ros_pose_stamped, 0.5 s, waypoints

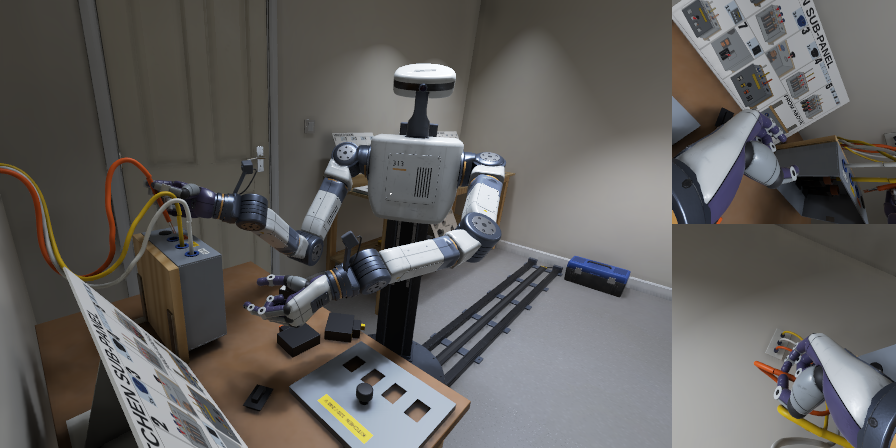R 678 -497 341, 90 -27 33, -29 -96 0, 0, tips 18 37 106, 19 55 109, 7 45 62, -10 43 56, -22 42 51. L 708 -251 160, -4 -100 -4, -92 2 39, 26, tips 15 -19 125, 15 -75 125, 6 -43 74, -10 -40 66, -22 -39 59. Base. Camera 1222 20 497, -92 -22 -32, -25 97 4
right_pose: {position: {x: 0.6775, y: -0.4974, z: 0.3412}, orientation: {x: 0.572, y: -0.085, z: 0.808, w: 0.117}}
right_gripper: {position: 0.0000}
right_thumb: {thumb_x: 0.0181, thumb_y: 0.0369, thumb_z: 0.1059}
right_index: {index_x: 0.0186, index_y: 0.0545, index_z: 0.1085}
right_middle: {middle_x: 0.0065, middle_y: 0.0449, middle_z: 0.0623}
right_ring: {ring_x: -0.0101, ring_y: 0.0434, ring_z: 0.0556}
right_little: {little_x: -0.0218, little_y: 0.0423, little_z: 0.0506}
left_pose: {position: {x: 0.7082, y: -0.2505, z: 0.1605}, orientation: {x: 0.595, y: -0.410, z: 0.371, w: 0.583}}
left_gripper: {position: 0.0256}
left_thumb: {thumb_x: 0.0148, thumb_y: -0.0186, thumb_z: 0.1246}
left_index: {index_x: 0.0152, index_y: -0.0748, index_z: 0.1252}
left_middle: {middle_x: 0.0061, middle_y: -0.0435, middle_z: 0.0741}
left_ring: {ring_x: -0.0103, ring_y: -0.0396, ring_z: 0.0658}
left_little: {little_x: -0.0219, little_y: -0.0393, little_z: 0.0591}
base: {forward: 0.0000, left: 0.0000, turn_left: 0.000}

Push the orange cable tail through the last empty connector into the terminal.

right_pose: {position: {x: 0.6781, y: -0.5058, z: 0.3314}, orientation: {x: 0.569, y: -0.084, z: 0.809, w: 0.118}}
right_gripper: {position: 0.0001}
right_thumb: {thumb_x: 0.0205, thumb_y: 0.0578, thumb_z: 0.0908}
right_index: {index_x: 0.0239, index_y: 0.0342, index_z: 0.0913}
right_middle: {middle_x: 0.0065, middle_y: 0.0456, middle_z: 0.0619}
right_ring: {ring_x: -0.0101, ring_y: 0.0430, ring_z: 0.0545}
right_little: {little_x: -0.0214, little_y: 0.0422, little_z: 0.0509}
left_pose: {position: {x: 0.7082, y: -0.2505, z: 0.1605}, orientation: {x: 0.595, y: -0.410, z: 0.372, w: 0.583}}
left_gripper: {position: 0.0258}
left_thumb: {thumb_x: 0.0150, thumb_y: -0.0184, thumb_z: 0.1246}
left_index: {index_x: 0.0152, index_y: -0.0746, index_z: 0.1252}
left_middle: {middle_x: 0.0058, middle_y: -0.0438, middle_z: 0.0737}
left_ring: {ring_x: -0.0103, ring_y: -0.0397, ring_z: 0.0659}
left_little: {little_x: -0.0216, little_y: -0.0392, little_z: 0.0591}
